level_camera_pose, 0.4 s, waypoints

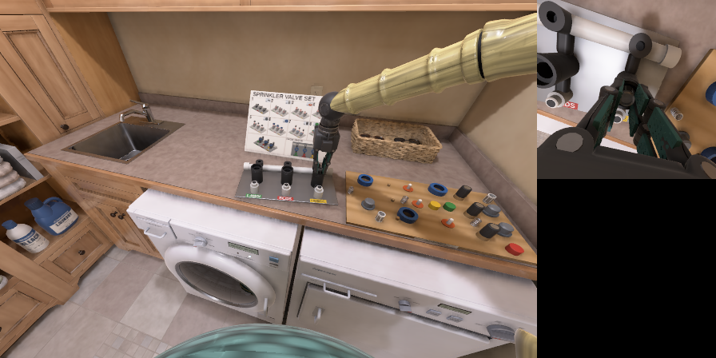R 200 454 612, 0 100 -1, 99 0 -11, 19. Base. Camera 558, 0 65 76, 100 0 0
R550613403500600499599500489019 B500500500

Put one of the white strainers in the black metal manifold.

R550614403500600500599500488000
